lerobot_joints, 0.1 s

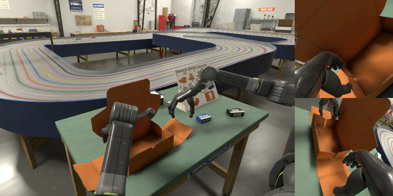R joints 63 53 -55 96 86 -67 -12, 508 -220 117, -8 5 -100, 66 75 -1, 68, tips 15 5 124, 21 88 125, 4 88 125, -12 89 122, -28 90 109. L joints 44 20 -35 102 25 -90 29, 537 108 84, 0 0 -100, -98 20 0, 48, tips 15 -19 124, 21 -82 125, 4 -84 124, -13 -89 122, -28 -91 109. Torso joints 277. Base. Camera 65 376 534, 69 -59 -42, -65 -76 1
{"right_j1.pos": 62.8, "right_j2.pos": 53.2, "right_j3.pos": -55.3, "right_j4.pos": 96.0, "right_j5.pos": 85.9, "right_j6.pos": -66.7, "right_j7.pos": -12.2, "right_grip.pos": 71, "right_thumb_x.pos": 15.0, "right_thumb_y.pos": 4.9, "right_thumb_z.pos": 124.3, "right_index_x.pos": 20.9, "right_index_y.pos": 88.0, "right_index_z.pos": 125.1, "right_middle_x.pos": 4.4, "right_middle_y.pos": 88.3, "right_middle_z.pos": 125.0, "right_ring_x.pos": -12.4, "right_ring_y.pos": 88.8, "right_ring_z.pos": 121.9, "right_little_x.pos": -28.0, "right_little_y.pos": 90.5, "right_little_z.pos": 108.8, "left_j1.pos": 44.4, "left_j2.pos": 19.8, "left_j3.pos": -35.5, "left_j4.pos": 102.2, "left_j5.pos": 24.5, "left_j6.pos": -90.3, "left_j7.pos": 28.5, "left_grip.pos": 50, "left_thumb_x.pos": 15.3, "left_thumb_y.pos": -19.2, "left_thumb_z.pos": 123.6, "left_index_x.pos": 20.9, "left_index_y.pos": -81.7, "left_index_z.pos": 125.4, "left_middle_x.pos": 4.1, "left_middle_y.pos": -83.6, "left_middle_z.pos": 123.9, "left_ring_x.pos": -12.6, "left_ring_y.pos": -88.9, "left_ring_z.pos": 121.8, "left_little_x.pos": -27.6, "left_little_y.pos": -90.6, "left_little_z.pos": 108.8, "t1.pos": 276.5, "forward.pos": 0.0, "left.pos": 0.0, "turn_left.pos": 0.0}

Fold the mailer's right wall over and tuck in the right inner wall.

{"right_j1.pos": 60.8, "right_j2.pos": 57.4, "right_j3.pos": -54.6, "right_j4.pos": 99.8, "right_j5.pos": 81.5, "right_j6.pos": -63.4, "right_j7.pos": -2.4, "right_grip.pos": 71, "right_thumb_x.pos": 15.0, "right_thumb_y.pos": 5.0, "right_thumb_z.pos": 124.3, "right_index_x.pos": 21.1, "right_index_y.pos": 88.7, "right_index_z.pos": 125.2, "right_middle_x.pos": 4.4, "right_middle_y.pos": 88.3, "right_middle_z.pos": 124.9, "right_ring_x.pos": -12.4, "right_ring_y.pos": 89.0, "right_ring_z.pos": 121.9, "right_little_x.pos": -27.9, "right_little_y.pos": 89.7, "right_little_z.pos": 108.7, "left_j1.pos": 43.6, "left_j2.pos": 20.0, "left_j3.pos": -35.7, "left_j4.pos": 102.3, "left_j5.pos": 24.2, "left_j6.pos": -89.7, "left_j7.pos": 28.6, "left_grip.pos": 62, "left_thumb_x.pos": 15.3, "left_thumb_y.pos": -10.2, "left_thumb_z.pos": 124.6, "left_index_x.pos": 20.9, "left_index_y.pos": -85.6, "left_index_z.pos": 125.4, "left_middle_x.pos": 4.2, "left_middle_y.pos": -86.4, "left_middle_z.pos": 124.4, "left_ring_x.pos": -12.6, "left_ring_y.pos": -88.4, "left_ring_z.pos": 121.7, "left_little_x.pos": -27.7, "left_little_y.pos": -89.9, "left_little_z.pos": 109.1, "t1.pos": 276.3, "forward.pos": 0.2, "left.pos": 0.0, "turn_left.pos": 0.0}
